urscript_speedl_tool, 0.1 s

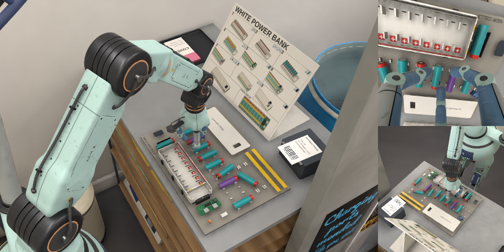R 12 995 833, -3 100 0, -18 -1 98, 37, tips 0 -26 146, 23 13 147, -23 13 146. Base. Camera 1062, 0 74 67, 100 0 0

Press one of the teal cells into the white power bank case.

speedl(in_tool([-0.070, 0.013, 0.038, 0.03, -0.04, -0.90]), a=5)
rq_move(189)
set_thumb([0.000, 0.000, 0.000])
set_index([0.000, 0.000, 0.000])
set_middle([0.000, 0.000, 0.000])
set_base([0.000, 0.000, 0.00])
